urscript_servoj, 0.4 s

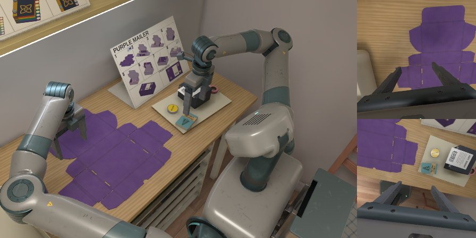R joints 120 65 -95 132 -67 97 -111, 411 -321 218, 0 0 -100, -2 -100 0, 102. L joints 94 21 -85 82 93 -96 62, 674 80 133, -1 0 -100, 2 -100 0, 105. Torso joints 606. Base. Camera 10 509 1097, 33 -60 -73, -81 -57 10
servoj([2.0864, 1.1403, -1.6665, 2.3056, -1.1615, 1.7007, -1.9387]) # right
rq_move(52) # right
servoj([1.6442, 0.3606, -1.4913, 1.4229, 1.6289, -1.6810, 1.0852]) # left
rq_move(46) # left
set_torso([0.606])
set_base([0.000, 0.000, 0.0000])

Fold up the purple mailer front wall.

servoj([2.0482, 1.0074, -1.7010, 2.3682, -1.1988, 1.5817, -1.4570]) # right
rq_move(181) # right
servoj([1.5983, 0.4029, -1.4381, 1.4407, 1.7261, -1.6568, 1.3512]) # left
rq_move(174) # left
set_base([0.000, 0.000, -0.0001])
